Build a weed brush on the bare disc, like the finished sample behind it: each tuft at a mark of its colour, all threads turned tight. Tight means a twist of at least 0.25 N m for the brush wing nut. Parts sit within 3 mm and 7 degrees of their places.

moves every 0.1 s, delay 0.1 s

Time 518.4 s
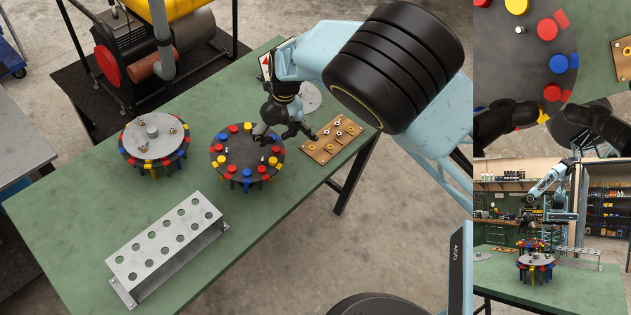C554 R530706419500600501594500535032t500471657i530607670m500527660r470612667e546568327

R499490500i500514490
Ri500512491r500509492
Ri500509493r500505496
Ri500505496r500505496
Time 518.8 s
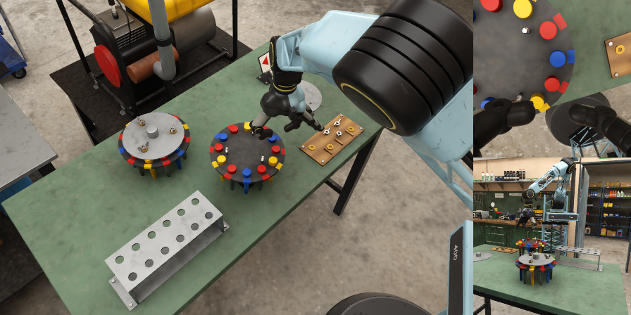C554 R530704419500600500594500535036t500469657i530623659m500528660r470620661e546567325

Rr500505496
Rt500498504i500501499m500503503
Rt500486514m500516513
Rt500463521m500538520
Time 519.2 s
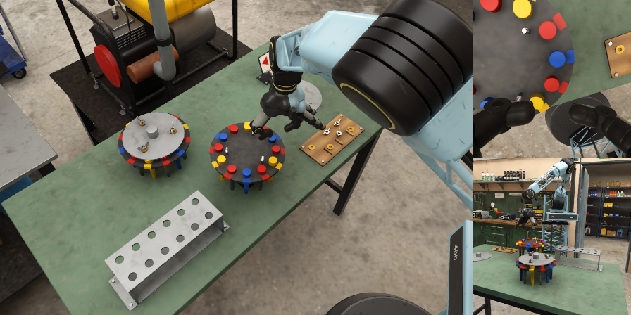C554 R530704419500600500594500535043t500466662i530623658m500532664r470624658e546567326

Rt500451517i500502498m500548516
Rt500452507m500541507
Rt500469499m500524500
Rt500483497m500514498
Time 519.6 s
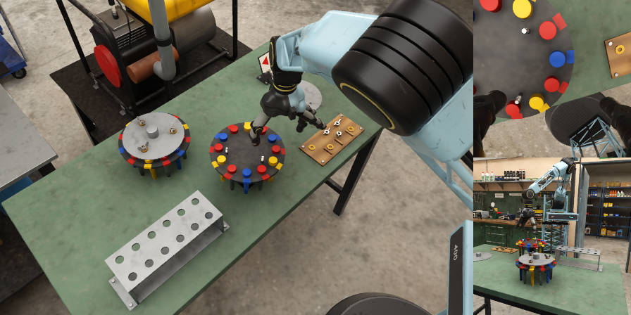C554 R530704419500600500594500535139t500418679i530623659m500581680r470624657e546567326

Rt500494498
hold
R502500506500499500500t500503499i500502498m500497499
R506500517t500506499m500492500
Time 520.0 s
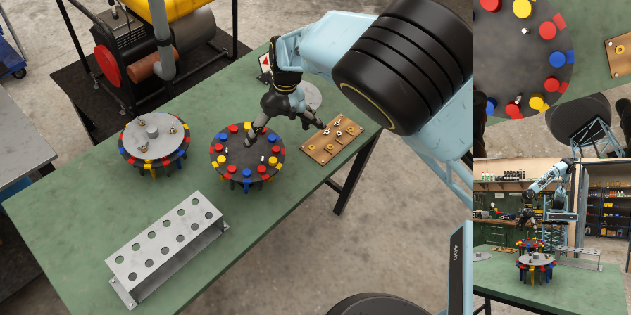C554 R530704419500600500594500535152t500409677i530623659m500590678r470624657e546567326

R509500529500499500500t500509499m500490499
R511500536500498500500t500510500m500490500
R512501539t500510500m500490500
R513503540500498500500t500508500m500489500
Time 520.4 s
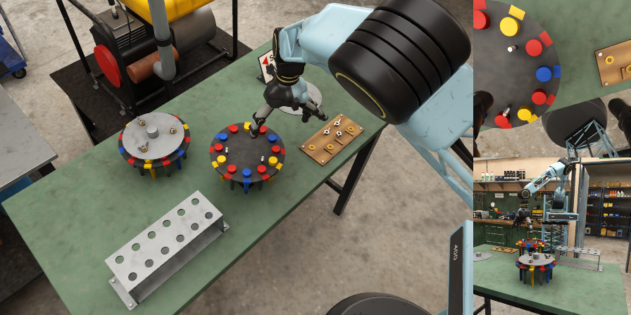C554 R534704430500600500593500537136t500419676i530622660m500578678r470624657e547571336

R513506540500498501500t500507500m500488500
R512509539500497501500t500506500m500489500
R512513538t500506500m500489500e501521531
R511515538501498500500t500507499m500489500
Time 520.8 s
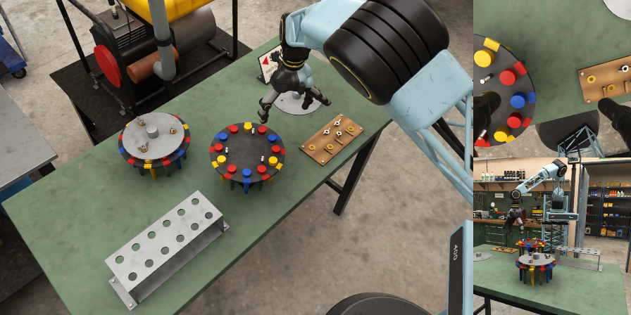C554 R540707448500600499591500541112t500428677i530622660m500563678r470624657e548578350

R511517537501497500500t500508499m500488500
R512517537501497500500t500508499m500488500
R512517536501497501500t500509500m500488500
R511518536501497501500t500509500m500488500
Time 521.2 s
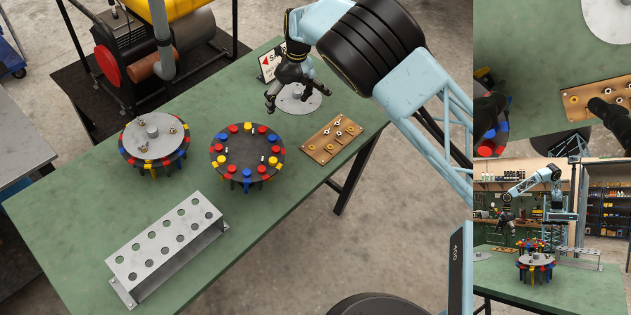C554 R544715463500600500590500544090t500436676i530622660m500549678r470624657e550587363

R511517536t500510500m500488500
R512517537500498500500t500510500m500490500
R511517537500497500500t500510500m500495500
R512518537501497501500t500509500m500496500
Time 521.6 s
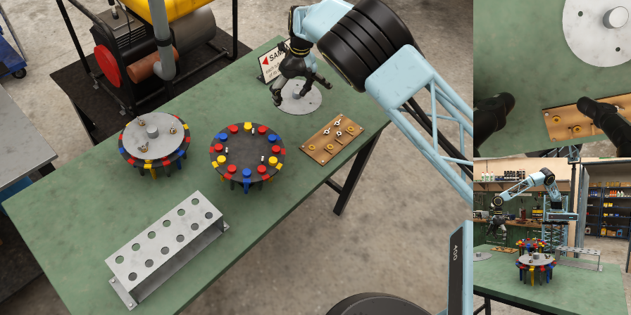C554 R549722478501600499588500548067t500447676i530622660m500537678r470624657e554598376

R512517536501497501500t500510500e512528528
R512517536501497501500t500511500
R511517536501497500500t500501500m500497500
R511518537t500504499i500501499m500491498r500498502
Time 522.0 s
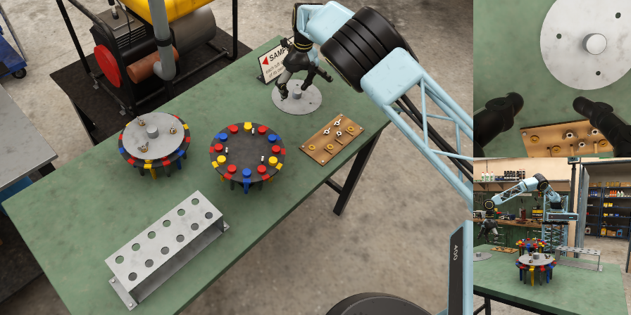C554 R553728491500600499586500551056t500456676i530622660m500536678r470624657e560611388

R511517537501498501500t500502500i500503497m500501500r500500499
R511517536501497501500t500505500m500502500
R511515532t500505500
R508512525501498501500t500501500m500499500
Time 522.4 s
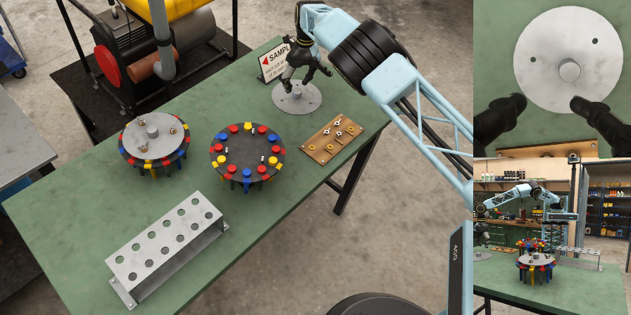C554 R558735505501600499584500555052t500459676i530621660m500534678r470621660e569625400

R505507516t500505499i500501499m500491498r500502498
Rt500502500i500503497m500501500r500505495
R500500501i500505496r500505496
Ri500505496
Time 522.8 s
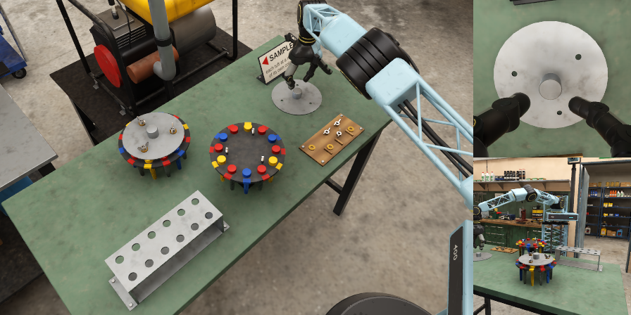C554 R560738511500600500583500556046t500462675i530620661m500531677r470619662e573629403

hold
R500501500i500501499r500504496
R499509499
R498519499
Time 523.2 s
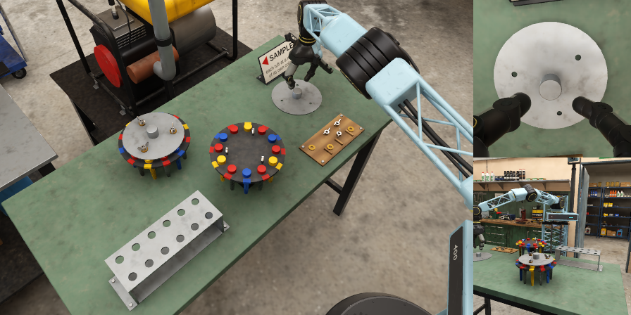C554 R559739511500600500583500556050t500462676i530623658m500535678r470622659e573630403

R498526499i500502498r500504496
R499527499r500503497
R500522499
R500516500t500501500i500502498m500499500
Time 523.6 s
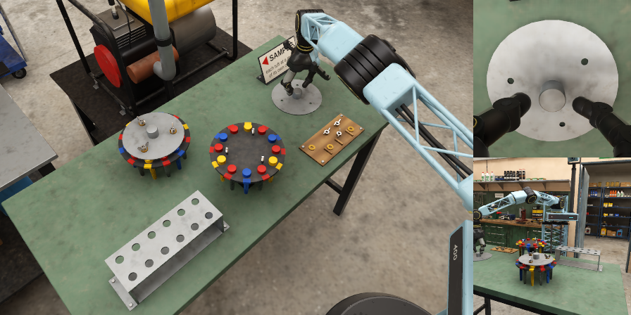C554 R559749510500600500583500555050t500462676i530623659m500535678r470621661e573636404

R500509500t500505500m500495500
R500504500
hold
Rt500505500m500496500
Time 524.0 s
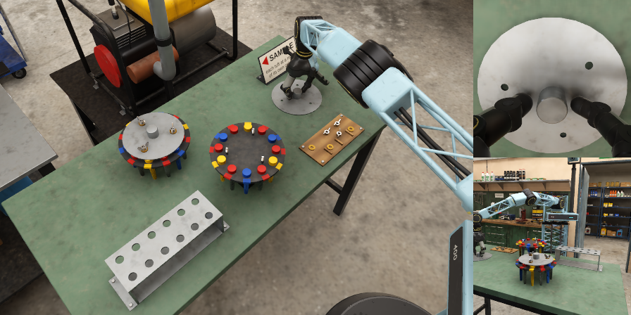C554 R559752511500600500583500555042t500466676i530622659m500531678r470620661e573638404

R500500500m500496500
Rt500504500m500496500
Rt500504500m500496500
Rt500504500m500499500
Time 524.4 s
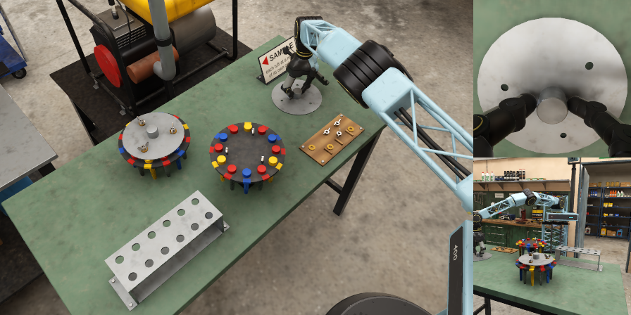C554 R559752511500600500583500555033t500471676i530622659m500527678r470620661e573638404

Rt500500501
Rt500509497i500500499m500484495r500502498
Rt500519493i500497502m500469488r500499501
Rt500527489i500494505m500459481r500495504
Ri500493505m500461481r500493505
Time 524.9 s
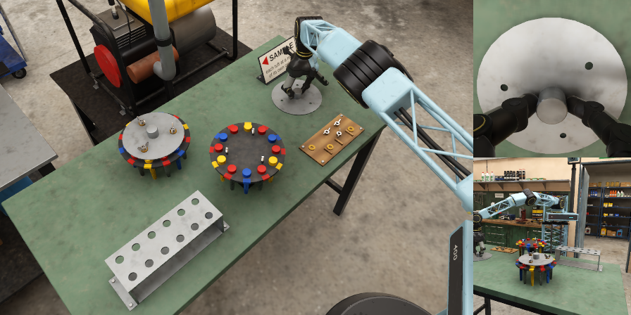C554 R559752511500600500583500555029t500472675i530616665m500525677r470618663e573638404

R500498499t500527489i500495504m500460481r500492506
R500497499i500496503r500492505
R500493499r500492505
R500482499i500499500e496491498
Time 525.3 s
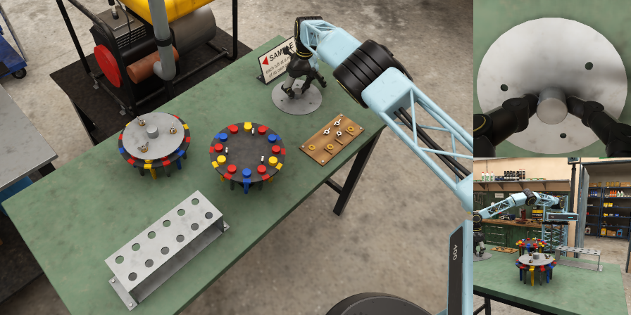C554 R559751510500600500583500555029t500473675i530609670m500525678r470607670e573638404

R500467500500500500500r500493504
R498452498
R497443492i500495503m500460480r500494503
R490445481500501500500i500493504r500496502
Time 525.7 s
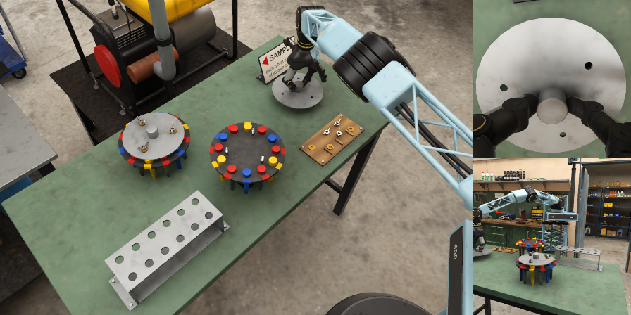C554 R558734509500600500583500555028t500473675i530606671m500525678r470600674e571627401

R483451469
R478459460499502499500r500496501e472457465
R477462457499502499500i500497501r500497501
R477465456i500497501r500497501
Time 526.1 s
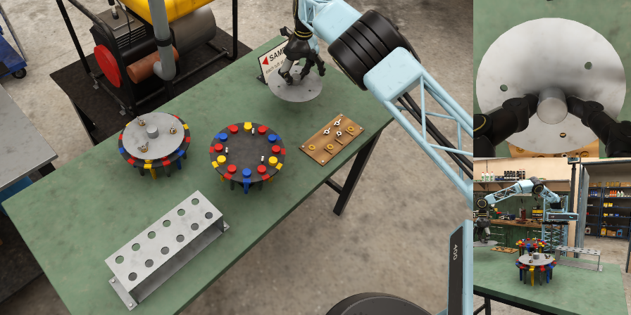C554 R550721496500600500585500553028t500473675i530600674m500525678r470596675e561609388

R477465456500502500500
R477465456i500496502r500498501
R476467455499502499500
R475473453499502499500
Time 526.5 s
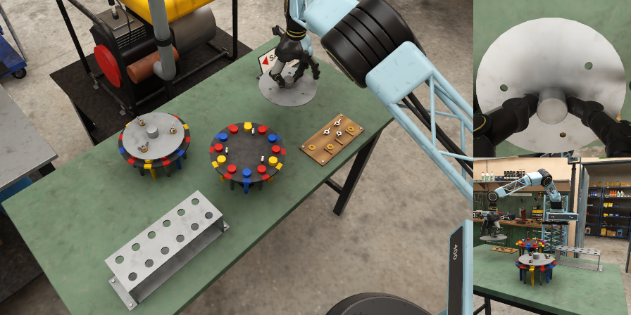C554 R541708478499600501586500551028t500473675i530596676m500525678r470595676e554593372

R474481453499503499500e483478460
R474490453e483484461
R475496453499502500500
R476499453499502500500
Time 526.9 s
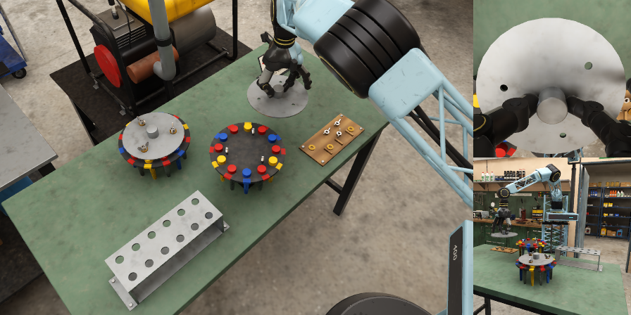C554 R530705460500600500588500548028t500473675i530595676m500525678r470595676e547585356

R476498454500503500500
R475499453500503499500
R475499453
R476499454499502500500e489493466
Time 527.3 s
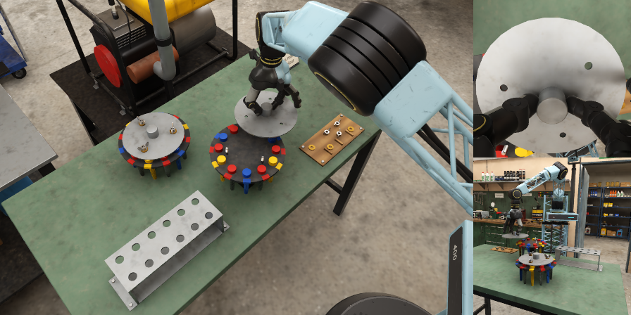C554 R520706441500600501589500545028t500473675i530595676m500525678r470595676e543579342

R476499455499502500500e490494467
R477500458499502500500
R479502462500502500500
R486502472
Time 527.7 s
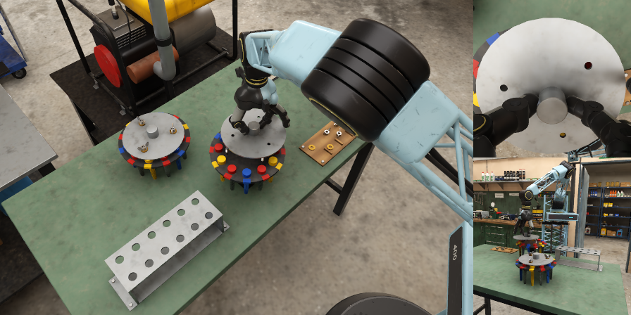C554 R510708423500600501591500542028t500473675i530595676m500525678r470595676e539577329

R491503480
R496500490
hold
R500496500499500500500
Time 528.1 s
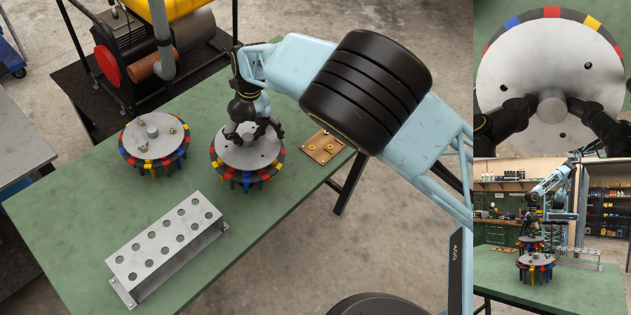C554 R508709419500600501591500542028t500473675i530595676m500525678r470595676e538577326

R500496500
hold
hold
R501497500
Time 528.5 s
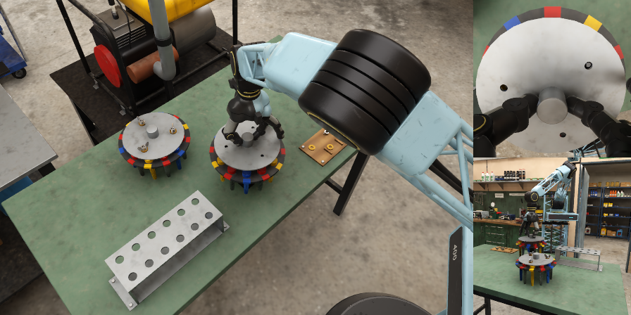C554 R508710419500600500591500542028t500473675i530595676m500525678r470595676e538577326

R500499500
R500501500
R500502500
R501504500
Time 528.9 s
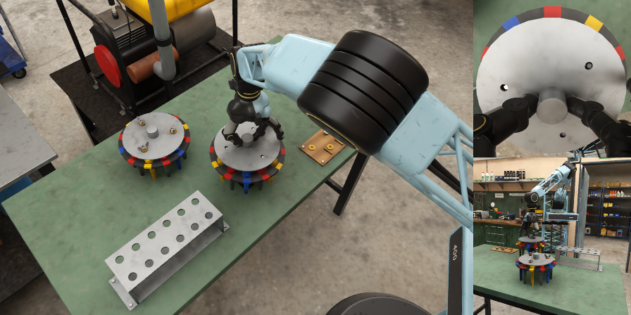C554 R508711419500600500591500542028t500473675i530595676m500525678r470595676e538578327

R500505499
R500505499
R500502499
hold
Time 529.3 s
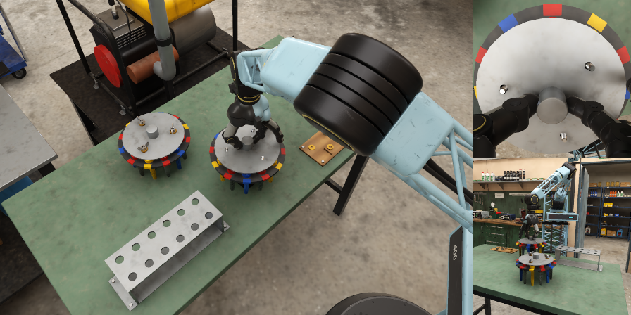C554 R508714419500600500591500542028t500473675i530595676m500525678r470595676e537580328

hold
R500497500
hold
R501500500t500520492m500469486
Rt500507498m500489497
R500499500t500499500m500500501
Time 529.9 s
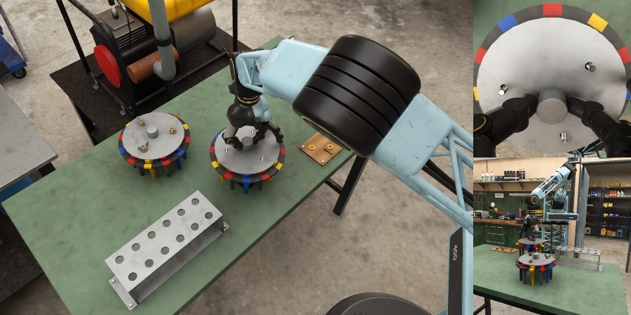C554 R508715419500600500591500542029t500473675i530595676m500525678r470595676e537580328

R500498500m500501500
R500495500
R501486499t500500499m500500499
R501477499t500497500m500502500
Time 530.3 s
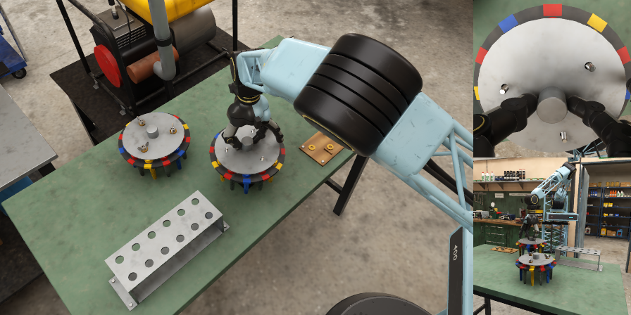C554 R508713419500600500591500542033t500471676i530595676m500527678r470595676e537579327

R501474500t500493500i500510495m500507500r500510495
R500479500t500492500i500517491m500508500r500517491
R500489500t500494501i500522486m500506500r500520488e500497495
Rt500497500i500519487r500516489e498501496
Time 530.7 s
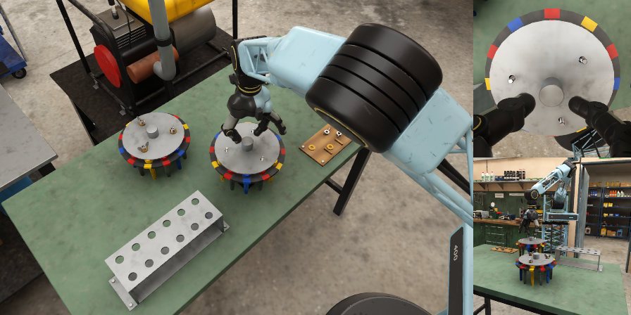C554 R508704419500600500591500542045t500465676i530607671m500533678r470606671e540575325

Ri500513489r500514489
Ri500508493r500510492
Ri500504496r500507495
Rt500497502i500503498m500503501
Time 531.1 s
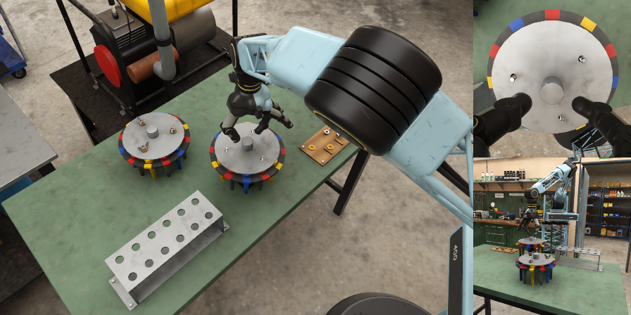C554 R508704419500600500591500542048t500463676i530623658m500535678r470623658e539575325

Rt500485505m500516504
Rt500464505m500534504
Rt500450500m500548500r500500499
Rt500455496m500539497
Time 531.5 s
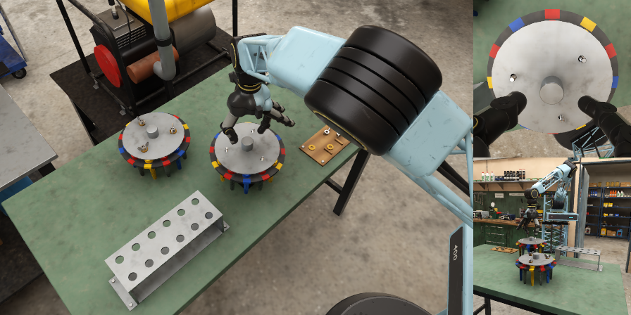C554 R508704419500600500591500542090t500444681i530625657m500556683r470624657e539575325

Rt500472494m500526495r500501499
Rr500505496
Rr500505496
Rr500503497
